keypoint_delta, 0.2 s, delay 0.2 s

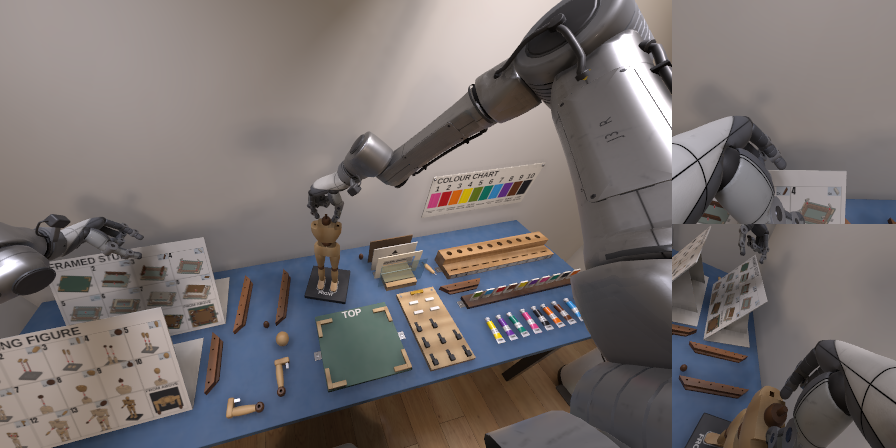R -30 462 539, 1 100 0, -93 1 37, 22, tips 14 24 133, 16 77 135, 7 48 71, -11 45 63. L -505 463 430, 51 82 27, 49 -2 -87, 34, tips 13 -16 134, 17 -86 136, 7 -47 80, -11 -43 71. Base. Head -13 42. Camera 804, 0 67 74, 100 0 0

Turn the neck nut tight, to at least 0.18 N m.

R501502501505499529494499470t500498500i500502500m500500508r500498507 L499501500501499500501499500t500501500i501500500m500500500r500500500 B500500500 E500500
